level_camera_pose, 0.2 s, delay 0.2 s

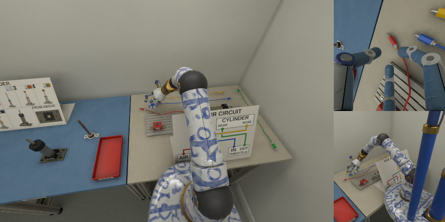R -117 654 623, -68 73 5, 73 68 -5, 34, tips 0 -25 146, 22 13 147, -21 12 147. Base. Head -8 50. Camera 735, 0 77 64, 100 0 0
R471664406432573505573568495034t500500500i500500500m500500500 B500500500 E500500

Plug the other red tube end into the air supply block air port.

R461671406432573508573568492034i500500499
